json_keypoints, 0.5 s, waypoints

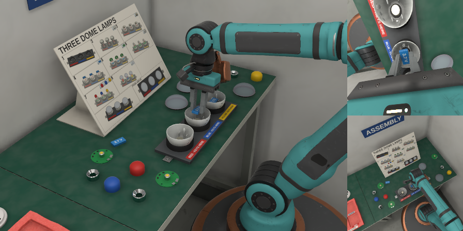R 294 110 876, -4 10 -99, 94 33 0, 21. Camera -503 890 1612, 63 -54 -57, -65 -76 0
{"arm": {"points": [298.9, 97.4, 995.2, 274.8, 103.1, 876.0, 313.6, 116.5, 875.9]}}

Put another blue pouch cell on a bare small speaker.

{"arm": {"points": [293.5, 114.6, 973.8, 278.2, 104.7, 853.9, 311.5, 116.2, 853.8]}}
